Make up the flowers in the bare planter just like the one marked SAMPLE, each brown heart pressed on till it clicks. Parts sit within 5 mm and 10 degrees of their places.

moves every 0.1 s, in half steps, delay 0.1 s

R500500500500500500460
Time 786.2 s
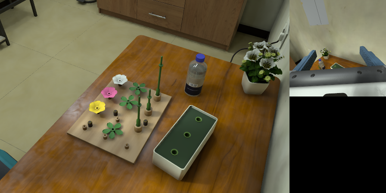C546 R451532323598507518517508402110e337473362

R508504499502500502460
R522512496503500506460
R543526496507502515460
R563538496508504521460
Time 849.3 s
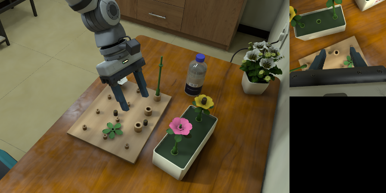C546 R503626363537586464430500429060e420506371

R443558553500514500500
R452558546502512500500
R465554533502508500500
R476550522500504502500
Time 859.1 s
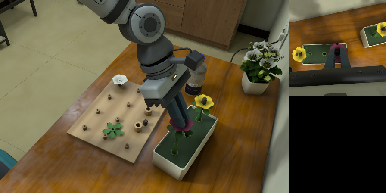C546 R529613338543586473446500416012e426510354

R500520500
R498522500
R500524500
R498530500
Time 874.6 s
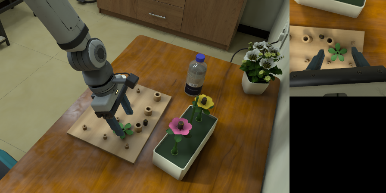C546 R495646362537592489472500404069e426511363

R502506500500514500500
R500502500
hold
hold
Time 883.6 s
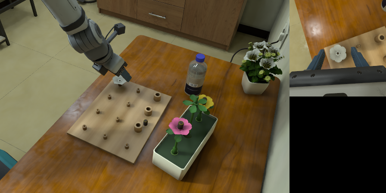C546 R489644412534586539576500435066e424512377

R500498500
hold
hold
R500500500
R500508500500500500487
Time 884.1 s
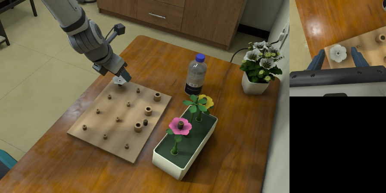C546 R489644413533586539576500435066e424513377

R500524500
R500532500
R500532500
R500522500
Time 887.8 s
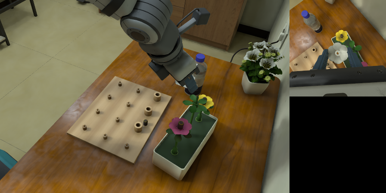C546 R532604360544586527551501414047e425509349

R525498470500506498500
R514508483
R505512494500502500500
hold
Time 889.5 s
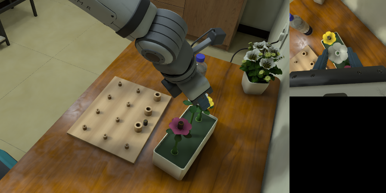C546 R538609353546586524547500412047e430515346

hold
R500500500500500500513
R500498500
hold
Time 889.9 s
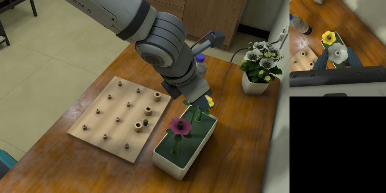C546 R538611353546585524547500412049e430516346

R500494500
R500482500
R498472502
R491464505500498500500
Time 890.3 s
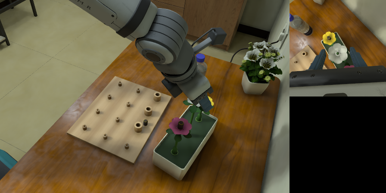C546 R539608353546585524547500412060e430515346

R481464512500494500500
R457462528500488500500
R434470542500480500500
R419496551500476500500
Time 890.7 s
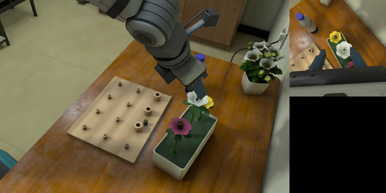C546 R532601357544585527552500415060e425509348

R419528553500476500500
R432562546500480500500
R445586535500484500500
R460602522502488500500
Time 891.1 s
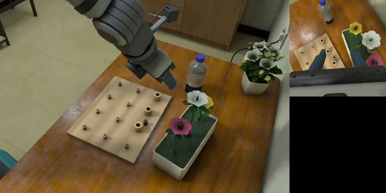C546 R517609367540585534565499424060e419502351

R472606516502492500500
R481606510500494500500
R487602509
R494588503
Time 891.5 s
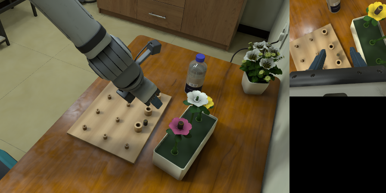C546 R511631371538585537569500428060e426510351

R496572502
R498552500500500500500
R498536500
R500516500
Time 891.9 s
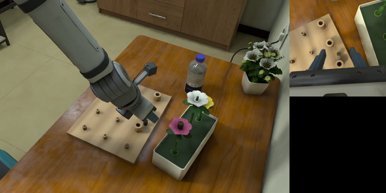C546 R511645371538585537570500428060e433519352

hold
hold
hold
R500516498500500500461
R500530498
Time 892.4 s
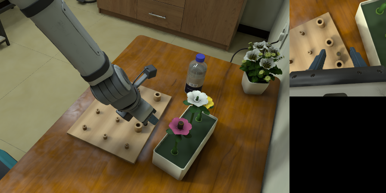C546 R510646371538585537570500428060e434521352

R500534498
R498526498
R498514500
hold
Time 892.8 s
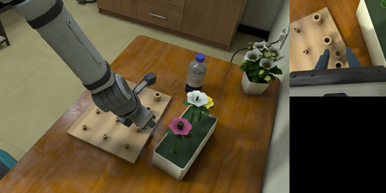C546 R511652371538585537570500428042e436525351

R500500500
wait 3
R500500500500500500479
hold
hold
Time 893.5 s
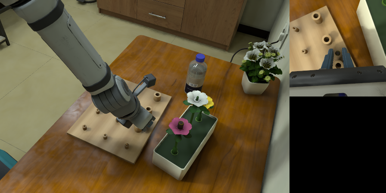C546 R510653371538585537570500428021e436526351

hold
hold
hold
R500490500
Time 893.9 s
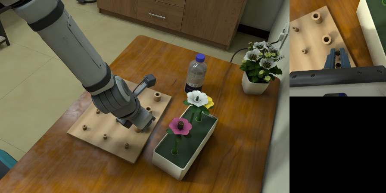C546 R510653371538585537570500428012e436526351

R500476500
R500456500
R502434498
R506416497500502500500
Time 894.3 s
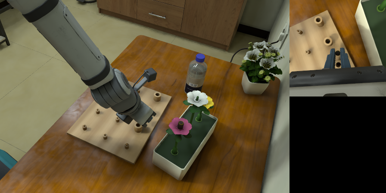C546 R511647371538585537569500428012e434522351

R511404493500504500500
R517402488500508500500
R524402480500510500500
R532406475500512500500
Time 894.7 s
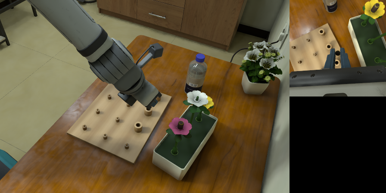C546 R513627368540585535566500425012e427511351

R541412470500514500500
R547418464500518500500
R554426459500520500500
R556442457500520500500
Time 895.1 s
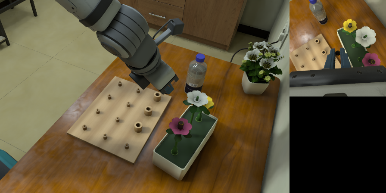C546 R522609361543585530557500418012e421505349

R556460459500516500500
R547478464500512500500
R539492471500508500500
R526504480500506498500
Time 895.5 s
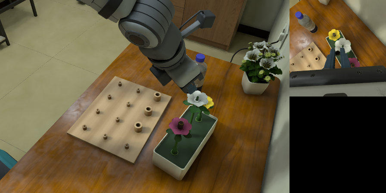C546 R533601353546585525548500412012e423507347

R513510491
R502510496
R500504500500500500500
hold
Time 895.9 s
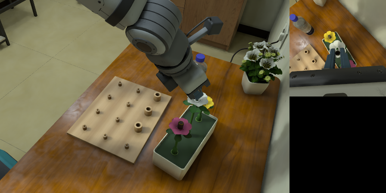C546 R535603351547585525547500412012e426510346

hold
hold
R508500505
R515502509
R515506511
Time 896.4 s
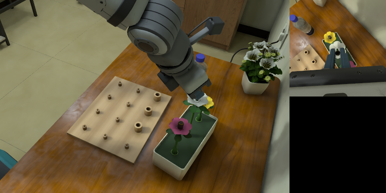C546 R536603351547585525547500412012e426511346

R509508509
R504510502
R500512500
R500518500
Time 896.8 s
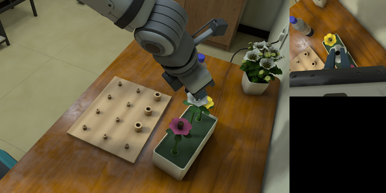C546 R538605353547585525547500412012e428513347

R500520500
R500522500
R498526500
R498528500
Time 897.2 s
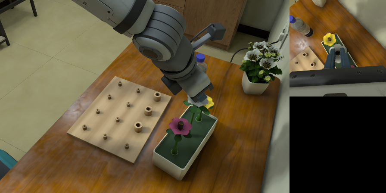C546 R539607353548584525547499412012e429514346

hold
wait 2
R500516502
R500508502
R500500502
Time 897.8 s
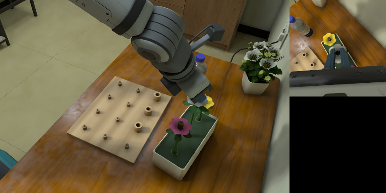C546 R538607353548584525547499412012e429514346

R498494502
R500492500
hold
hold
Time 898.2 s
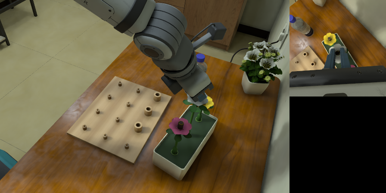C546 R538607353547585525547500412012e428514347

R498500500
hold
R498504500
R500506500
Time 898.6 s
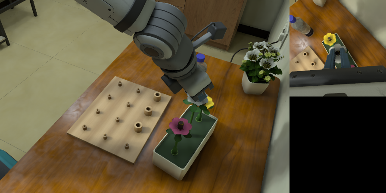C546 R538606353547585525547500412012e428513346

R500506500
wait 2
R500500500500500500538
hold
R500498500
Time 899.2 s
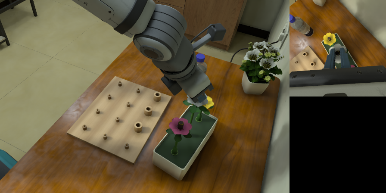C546 R538607353547585525547500412012e429514346

R500494500
R500482500
R498466502
R486446501
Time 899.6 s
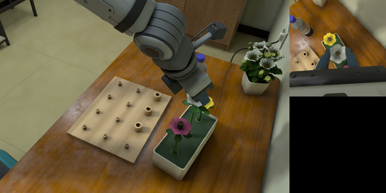C546 R539606353547585525547500412043e428513346

R470434501
R444440499
R422458499
R420472501
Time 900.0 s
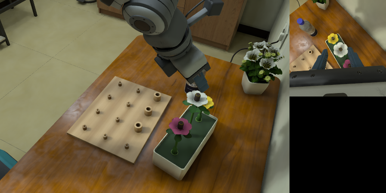C546 R534595353547585525547500412050e421504347

R432480502
R452488502
R468492499
R484496501
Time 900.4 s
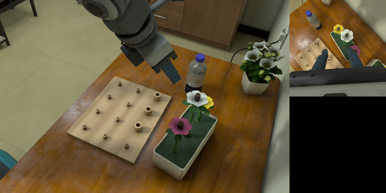C546 R518589353547585525547500412050e409494347

hold
hold
hold
R498500500
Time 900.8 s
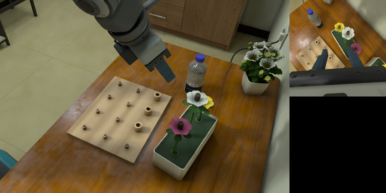C546 R516589353547585525547500412050e408492347

hold
hold
hold
hold
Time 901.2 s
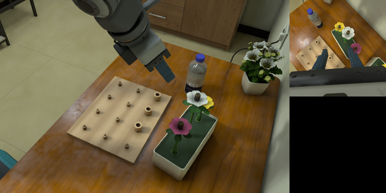C546 R516589353547585525547500412050e408492347

hold
hold
hold
hold
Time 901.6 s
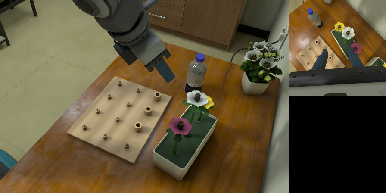C546 R516589353547585525547500412050e408492347

done
